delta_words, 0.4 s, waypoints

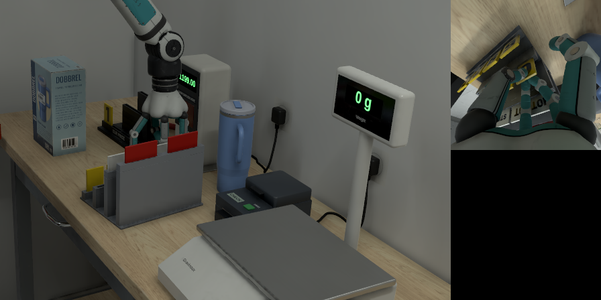R -99 685 1649, 4 100 -6, 63 -7 -78, 2, tips 0 -8 147, 67 -22 147, 6 8 144, -6 8 144, -67 -22 147. Camera 791, 2 38 93, 100 -6 0

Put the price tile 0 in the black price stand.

R up 7 tipaway 0 close 2t500518488i500501500m492490493r507492494l500501500
